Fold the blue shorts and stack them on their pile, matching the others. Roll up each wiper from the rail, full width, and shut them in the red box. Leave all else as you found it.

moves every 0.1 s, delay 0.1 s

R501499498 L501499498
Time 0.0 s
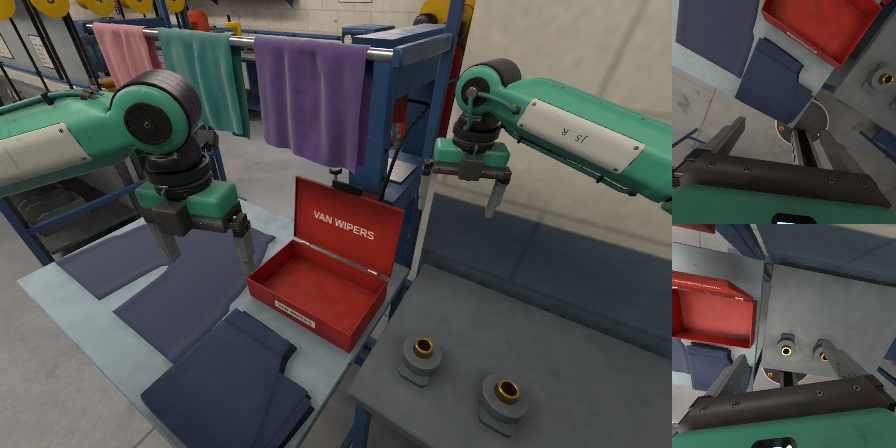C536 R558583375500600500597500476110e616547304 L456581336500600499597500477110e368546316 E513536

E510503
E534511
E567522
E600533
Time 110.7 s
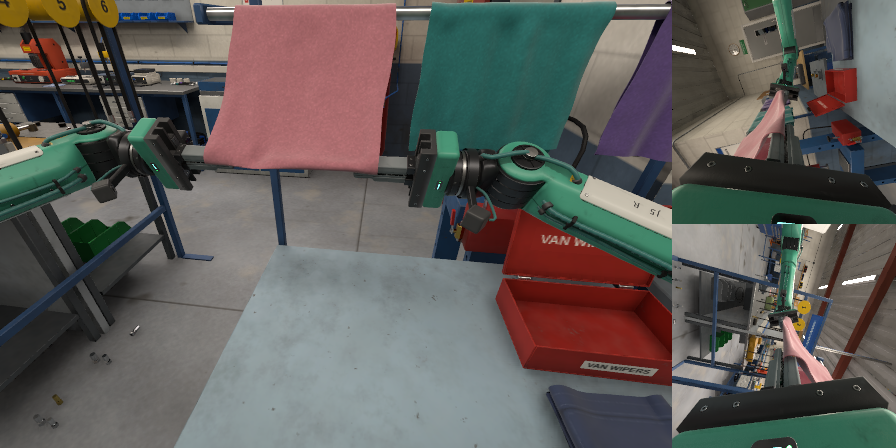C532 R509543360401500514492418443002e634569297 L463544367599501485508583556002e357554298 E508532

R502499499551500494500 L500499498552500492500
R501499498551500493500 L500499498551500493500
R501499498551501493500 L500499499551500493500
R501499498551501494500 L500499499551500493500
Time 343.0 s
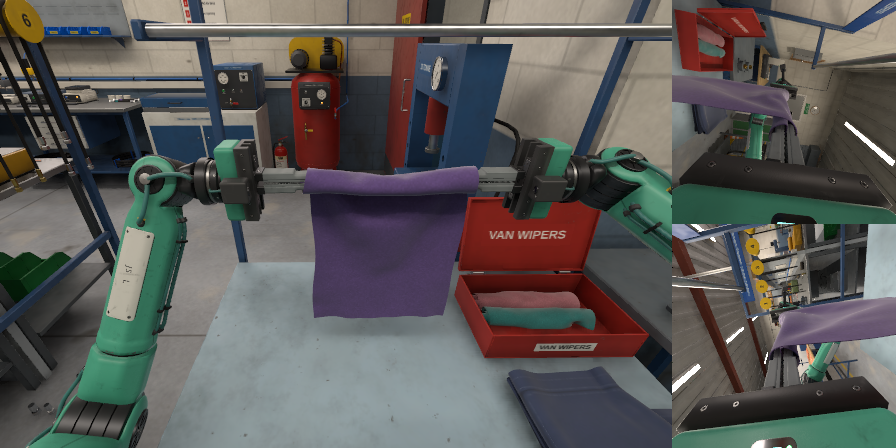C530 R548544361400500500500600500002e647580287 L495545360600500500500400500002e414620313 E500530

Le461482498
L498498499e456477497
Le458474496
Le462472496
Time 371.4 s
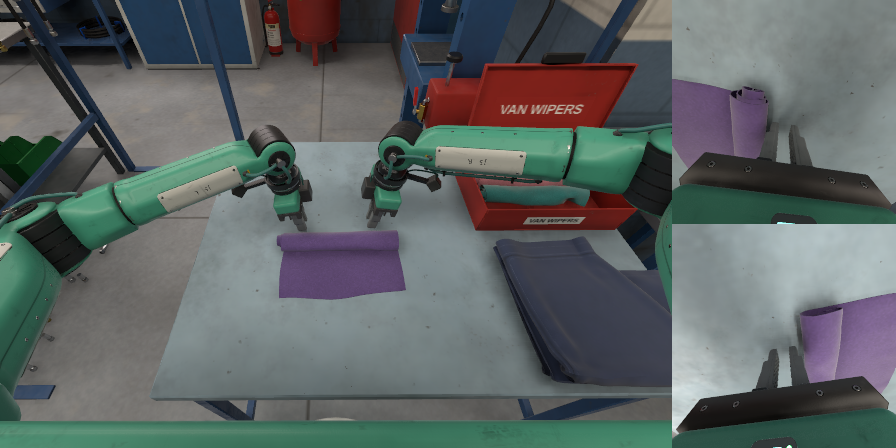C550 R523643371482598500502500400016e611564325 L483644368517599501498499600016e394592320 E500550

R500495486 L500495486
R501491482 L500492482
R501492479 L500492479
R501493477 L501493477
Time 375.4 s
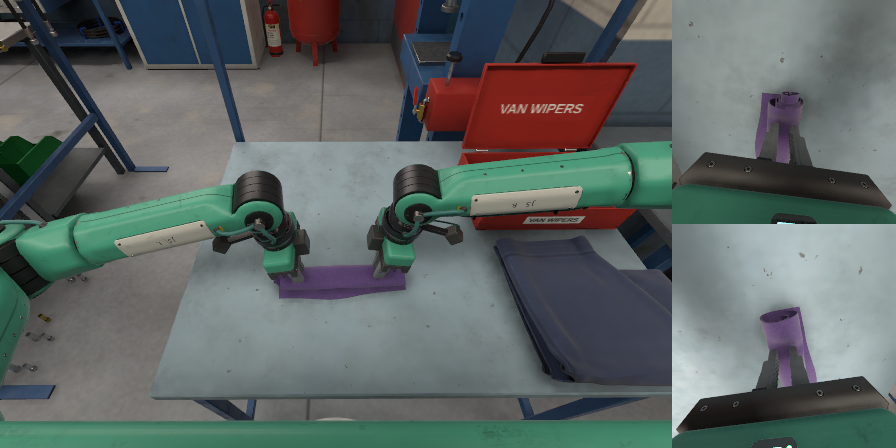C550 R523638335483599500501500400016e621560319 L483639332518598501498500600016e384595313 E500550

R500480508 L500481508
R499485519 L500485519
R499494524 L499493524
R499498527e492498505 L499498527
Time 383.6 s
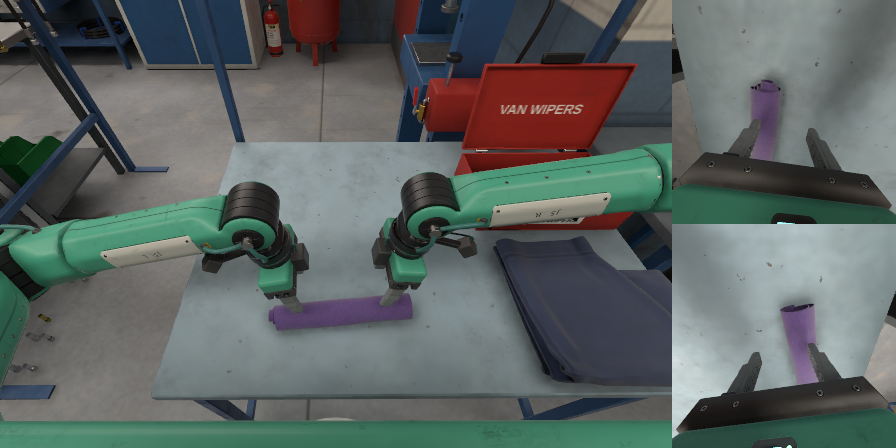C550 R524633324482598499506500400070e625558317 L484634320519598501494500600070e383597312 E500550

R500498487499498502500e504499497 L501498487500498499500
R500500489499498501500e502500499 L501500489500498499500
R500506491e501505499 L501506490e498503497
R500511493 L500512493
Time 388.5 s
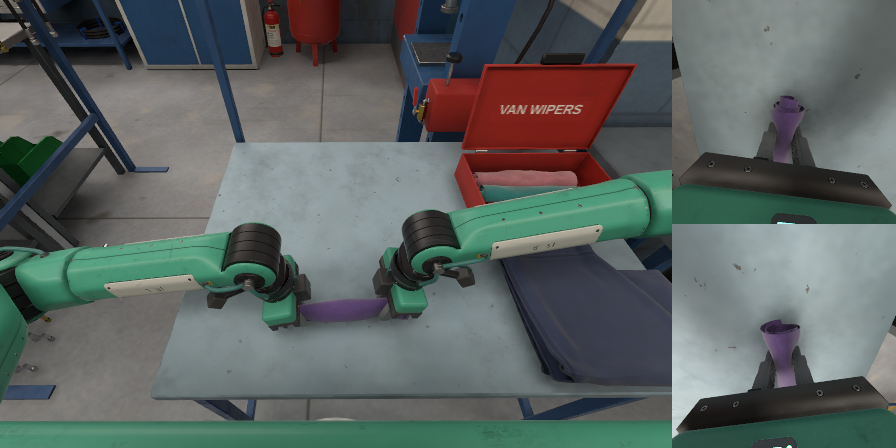C550 R524644318479598498509500400021e625566316 L485645314521598501492500600021e382603307 E500550

R500500499500500500497
L500500499501500500497
R500500500500500500497
L499500499500500500500
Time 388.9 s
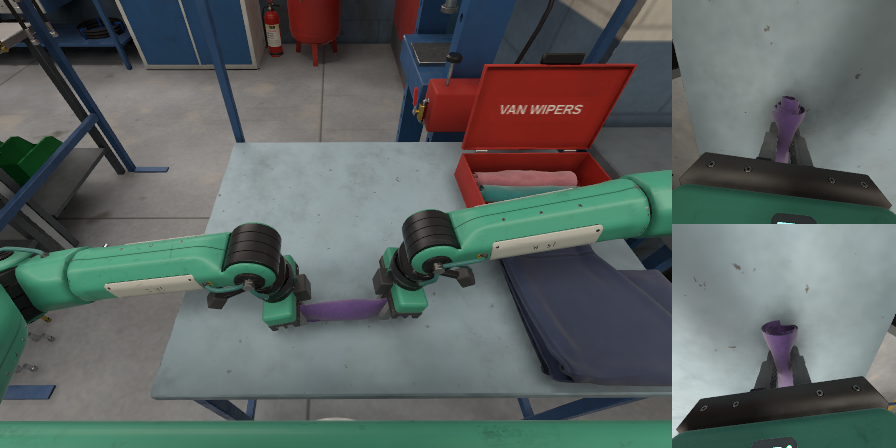C550 R524644318479598498509500400018e625566316 L485645314521598502492500600017e382603307 E500550

hold
hold
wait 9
R500495499 L500494500
R500488500 L500487500
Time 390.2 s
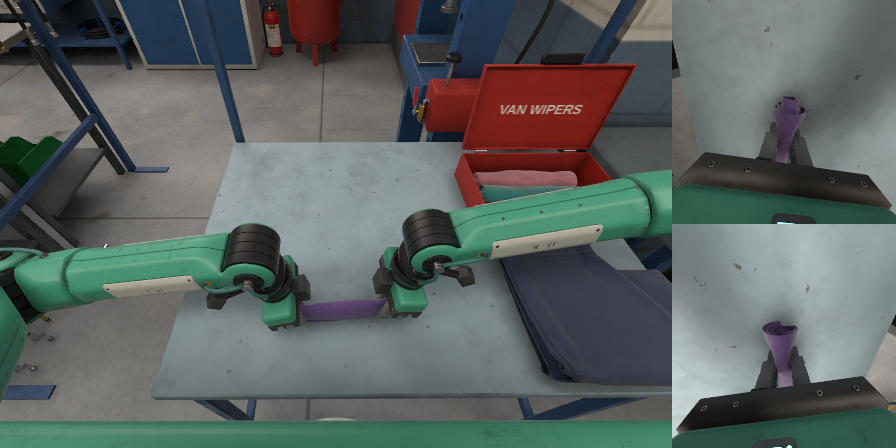C550 R524644318479598498509500400018e625565316 L485645314521598502491500600017e382602307 E500550

R501481501501500499496e501485501 L500480501
R501477502501500499509 L500477501
R501477503501501500500 L500477503
R502479504 L502479504501501500500
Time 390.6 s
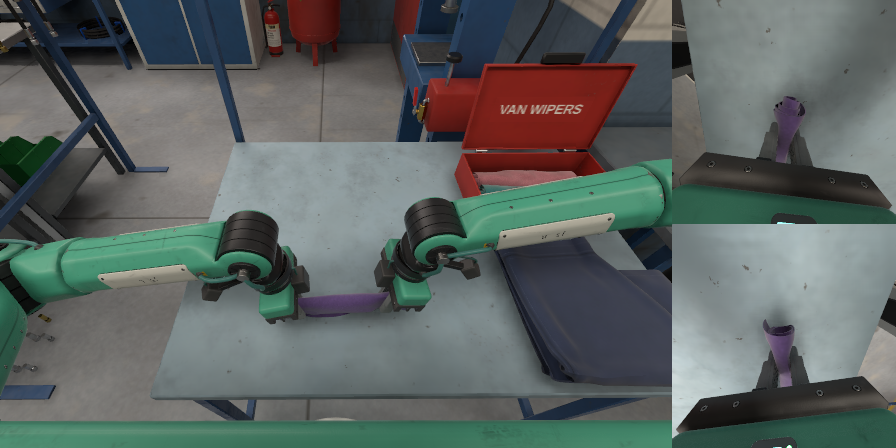C550 R525636319480598499508500400018e626559316 L485636315521598502491500600017e383599310 E500550

R505481505501501500500 L505481506501502501500
R508482506502502500500 L507482507501502501500
R511482507502502500500 L510482509502502500500
R513483508501502500500 L512483510502502500500
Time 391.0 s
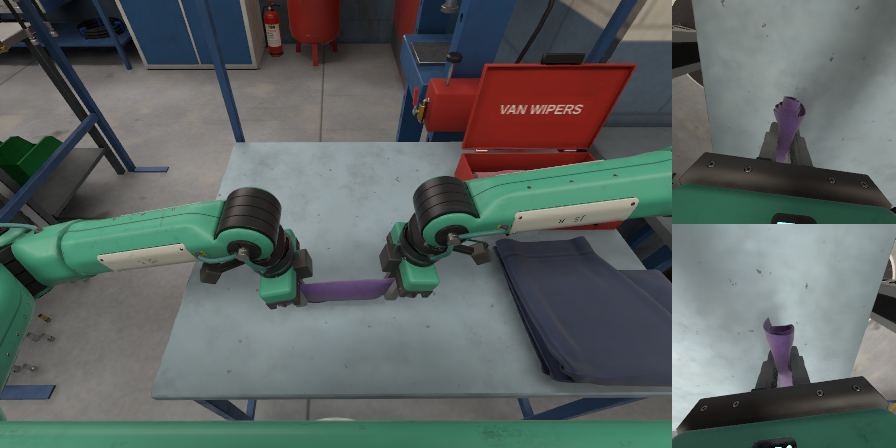C550 R527628322479598501506503400018e630555313 L487629318520598503494498600017e387595315 E500550

R515484509501502500500 L515484512502502500500
R518485511502502500500 L518486514
R521486512502502500500e516491483 L521487515501502500500
R523487513 L522488516502502500500
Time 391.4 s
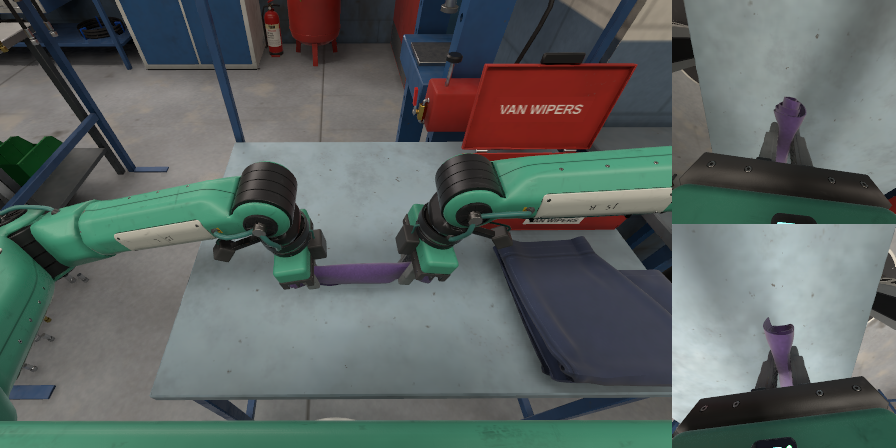C550 R534622326479598504503505400018e636552306 L494623324521598505496496600017e395592321 E500550

R524489513501502500500 L524489517502502500500
R525491514502502499500 L525491517502502500500
R522493512 L522493515
R516495509501501500500 L516496512
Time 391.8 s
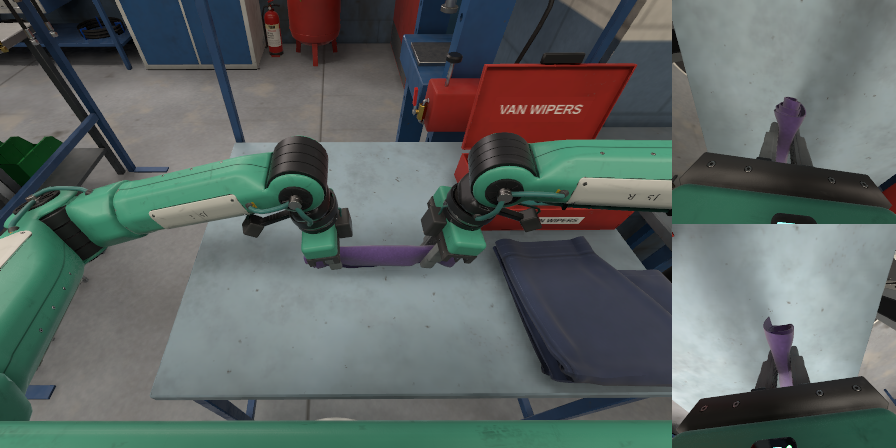C550 R544618332480598507500507400018e643551298 L505619331520598506499494600017e405589327 E500550

R508497504 L508498506
hold
hold
hold
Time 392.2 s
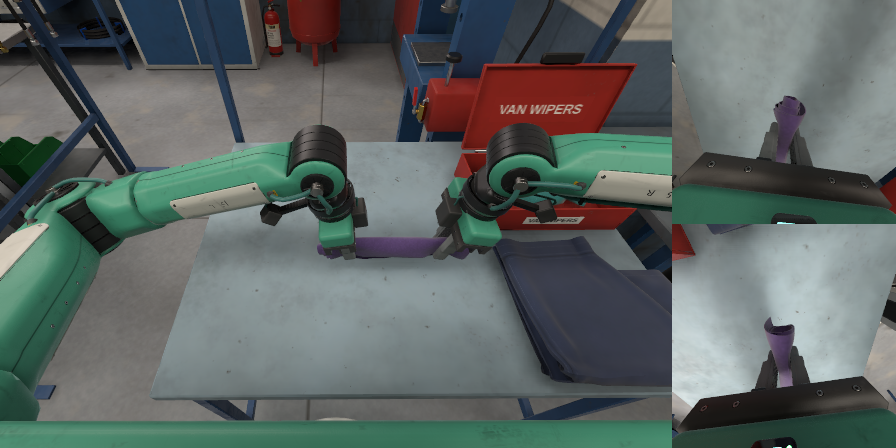C550 R548617334479598507500507400018e644551296 L508618333520598506500494600017e407589328 E500550

hold
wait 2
L498499499
hold
hold
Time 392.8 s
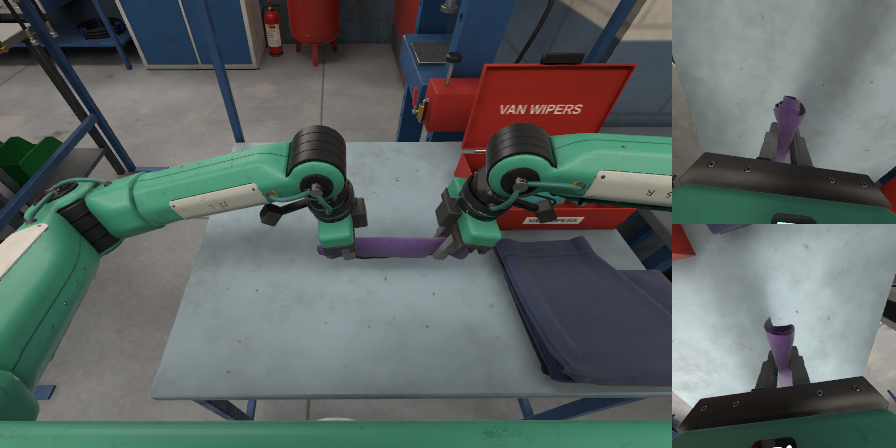C550 R548617334479598507500507400018e644551296 L508618333521598507499493600017e407589328 E500550

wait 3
B500498500
B500491500
B500482500
B500471500
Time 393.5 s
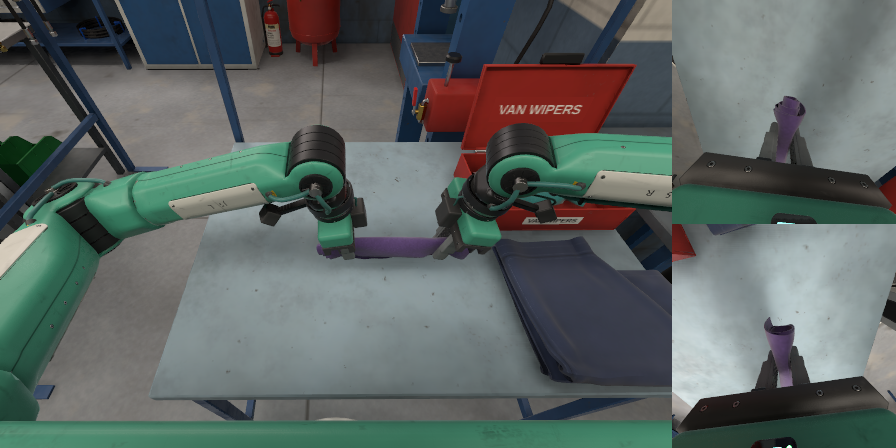C550 R548617334480598507500507400018e647551296 L508618333521598506499493600017e410589328 E500550

B501462500
B501454500
B501447500
B500440500
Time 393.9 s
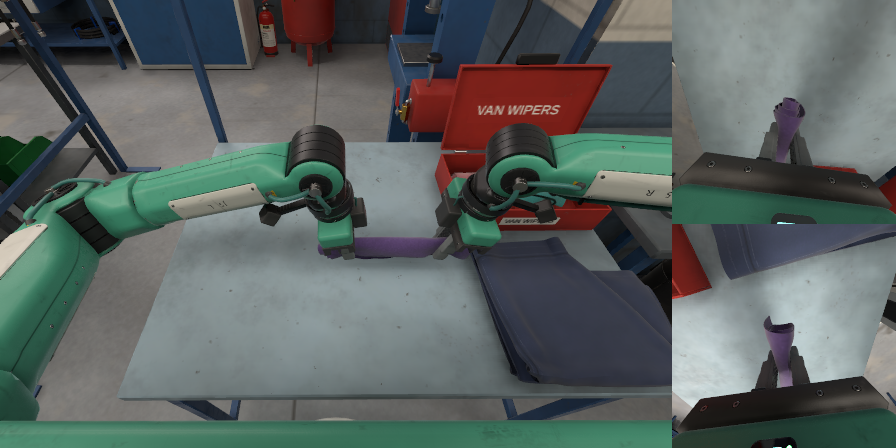C550 R548617334480598507500507400018e648551296 L508618333521598506499494600017e411589328 E500550

B500435501
B501432500
B501430500
B501429500
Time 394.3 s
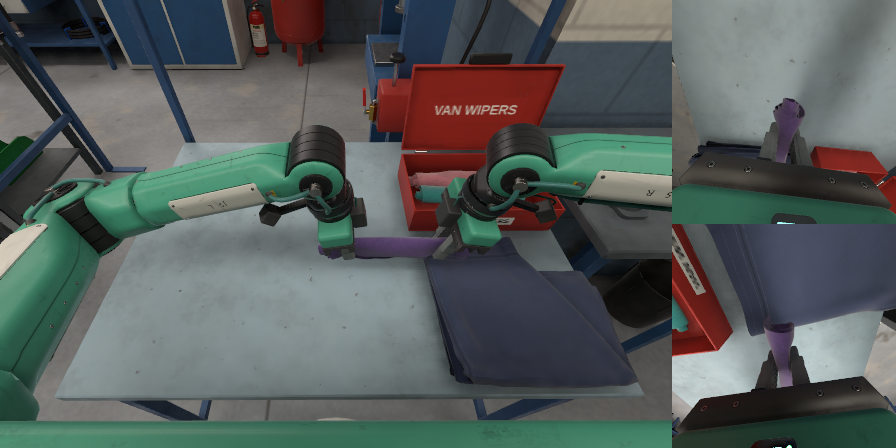C550 R548617334480598507500507400018e648551296 L508618334521598507500493600017e411589328 E500550

B501431500
B501433500
B500436500
B500442500
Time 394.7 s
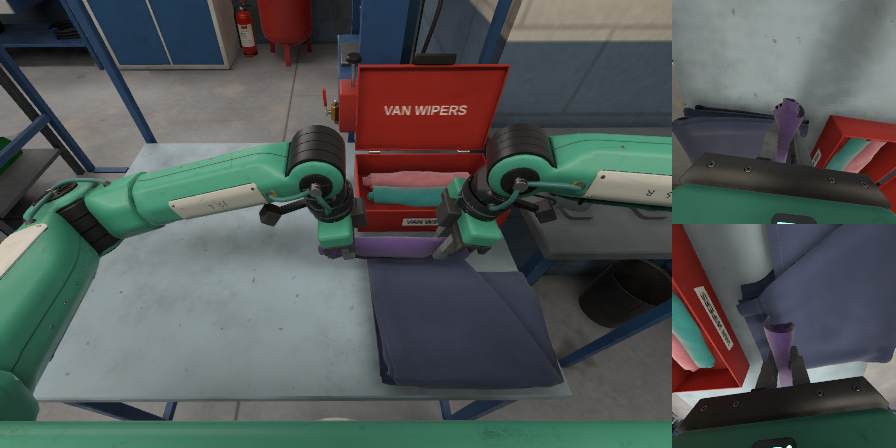C550 R547617334479598507500507400018e647551296 L508618333521598506499493600017e410589328 E500550

B501449500
B501457500
B500465500
B500474500
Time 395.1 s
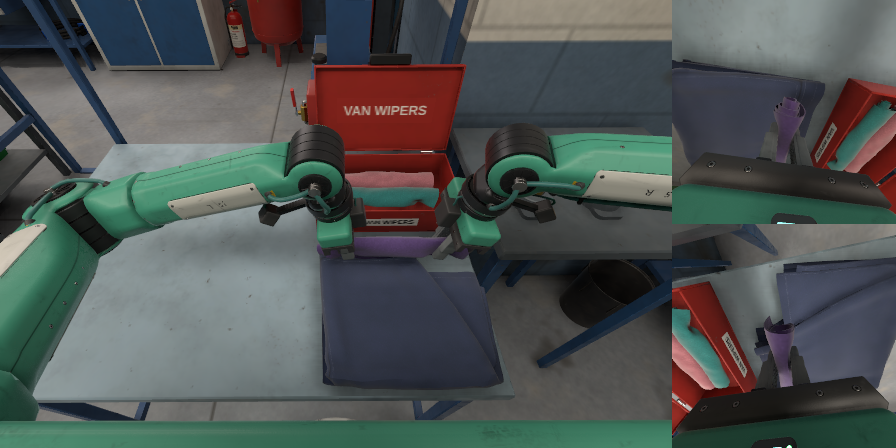C550 R547617334479598507500507400018e645551296 L507618333521598506499494600017e407589328 E500550

B500483500
hold
hold
hold
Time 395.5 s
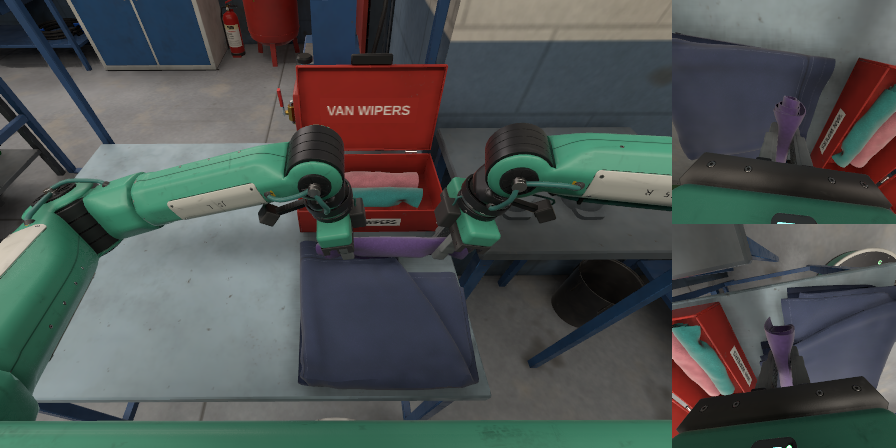C550 R547617334479598507500507400018e643551296 L507618333520598507499493600017e406589328 E500550

hold
hold
hold
hold
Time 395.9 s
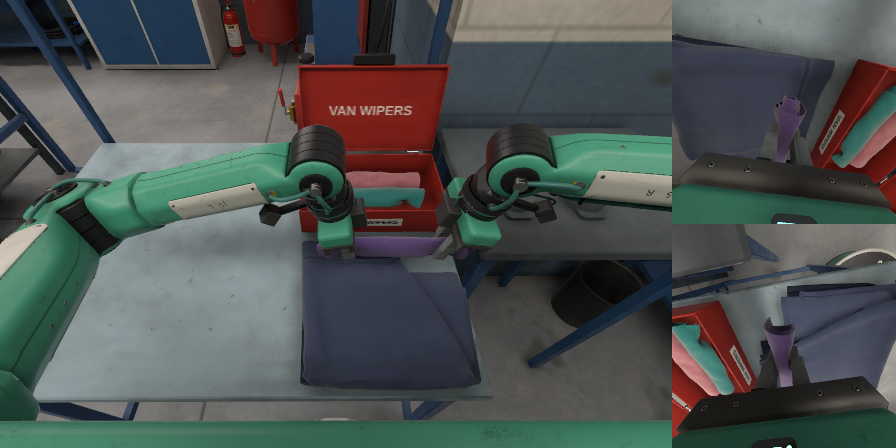C550 R548617334479598507500507400018e644551296 L508618333521598506499493600017e407589328 E500550

hold
R498499505 L498499505
R497499513 L498499512
R496499521 L496499521
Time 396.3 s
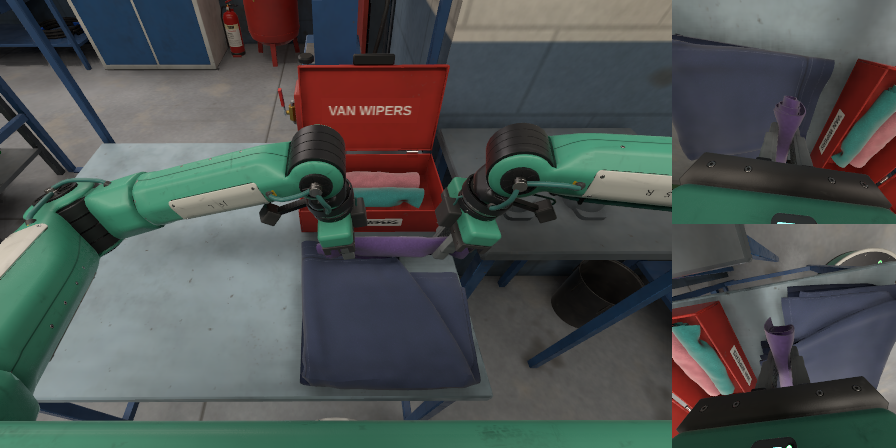C550 R547617336479598507500507400018e643551298 L508618335521598507499493600017e407589328 E500550

R496499526 L495499527
R495498529 L495498529
R495498529 L496498528
R496499529 L496499528501501500500
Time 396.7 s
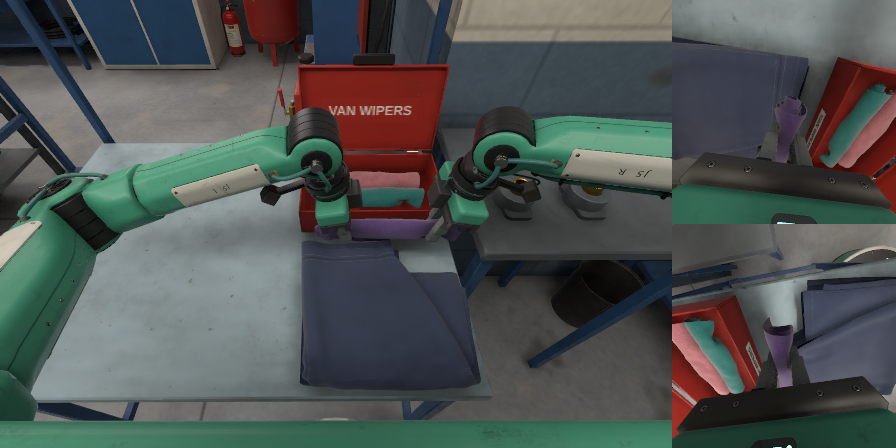C550 R546617347480598507500507400018e639551303 L506618346521598506500494600017e406587328 E500550

R496499528e488497513 L496499528
R496499528 L496498528
R496498529 L496498529
R496500530500500500500 L496500530
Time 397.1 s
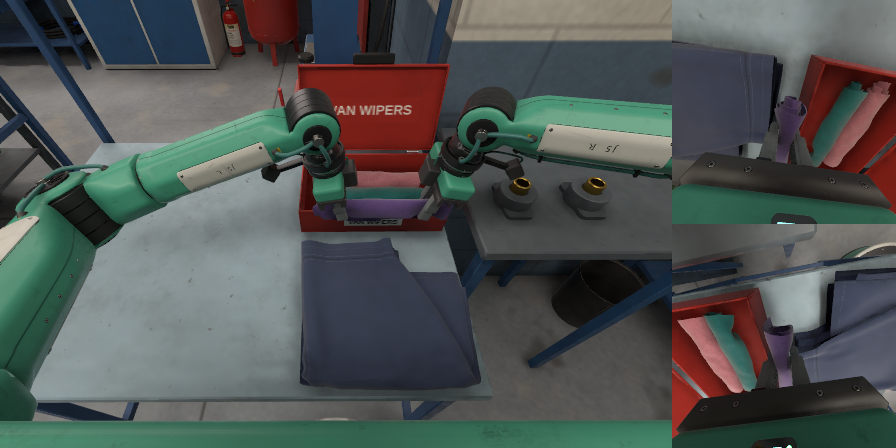C550 R545616359480598507500507400018e634550308 L505618359521598506500493600017e407584329 E500550

R496502531499500500500 L496503531500500499500
R496506529 L496506529499500499500
R496510523499500500500 L497510523
R498516513499500500500 L499516513499500500500
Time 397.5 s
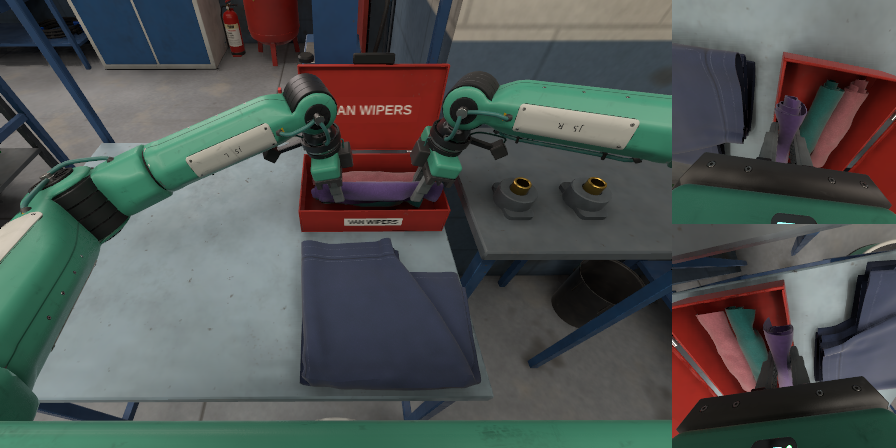C550 R544619372480598505500505400018e628553314 L504620372521598505501495600017e410584330 E500550

R500522504499500500500 L500522504498500500500
R500528500498500500500 L500528500498500500500
R499530500498500500500e492513506 L499531500498500500500
R499531501 L499532501
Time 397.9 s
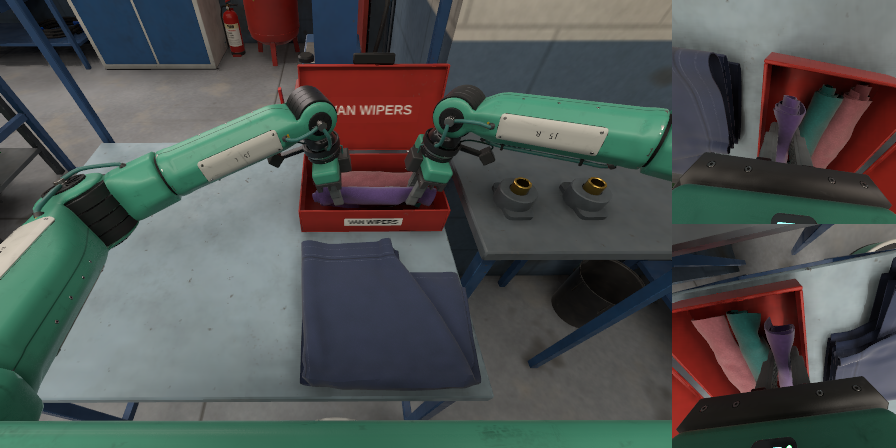C550 R543629375479598502500502400018e625558316 L504630374521598502501498600017e411589329 E500550

R499529501499500500500 L499529502499499500500
R500523501 L499523501
R500516502 L499515502499500500500
R500507501500500500500 L500507500
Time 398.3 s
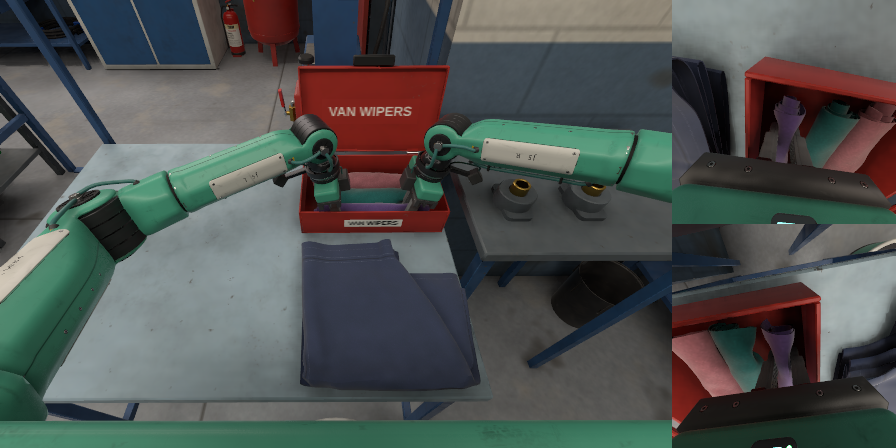C550 R543641376479598500500500400018e623564317 L504643375521598500500500600017e412594327 E500550

R499502499 L500503499
hold
hold
R500499500500500500522 L499500500500500500523
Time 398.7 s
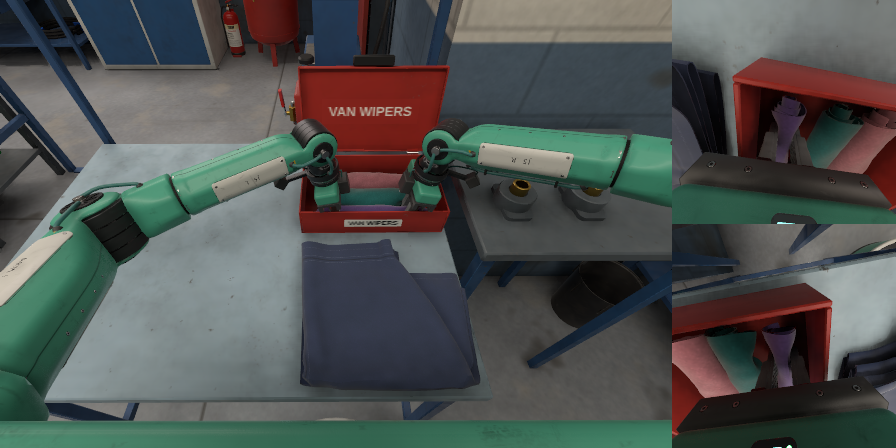C550 R543643376479598500500500400018e623564317 L504644375521598500500500600017e413594327 E500550

R501499501
R501499501500501500500 L500500501
L500499501501500501500
R500498500 L500499500
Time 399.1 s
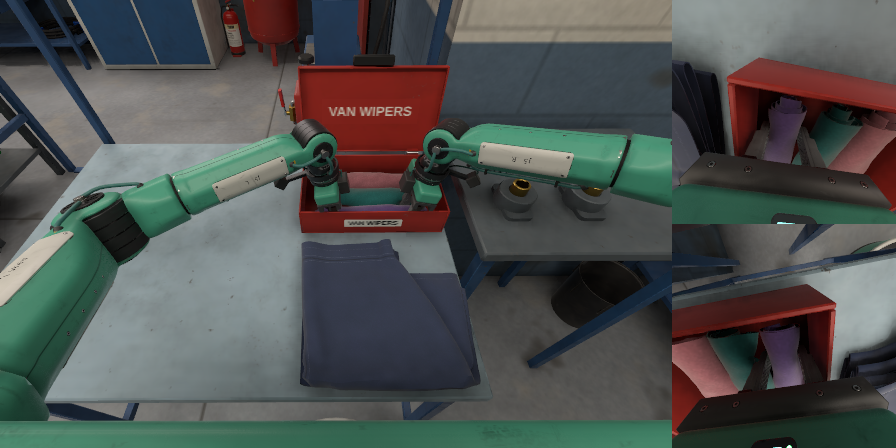C550 R544643376479598500499500400040e623564317 L504644376521598500500500600040e413594327 E500550

hold
hold
L500498499
R500495499 L500495499
R500491499 L499491499
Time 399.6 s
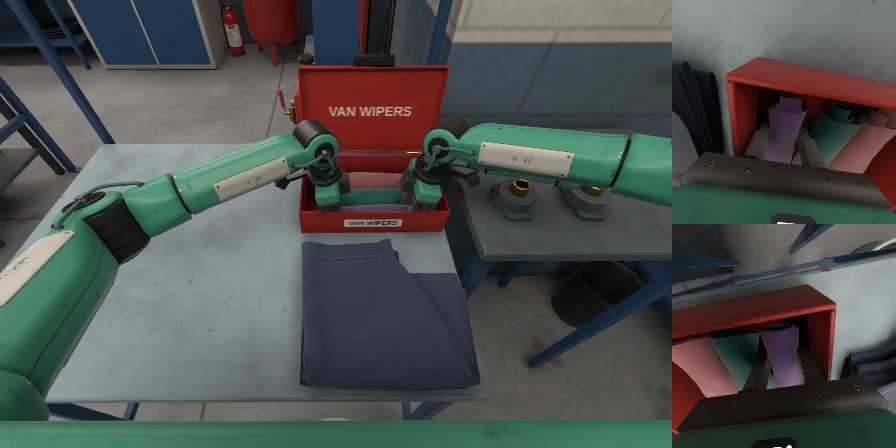C550 R544643377479598500499500400040e623564317 L504644376520598500500500600040e413594328 E500550

R500486499 L499486499
R499483499 L499482499
R499481499 L499480499
R500480499 L499481499
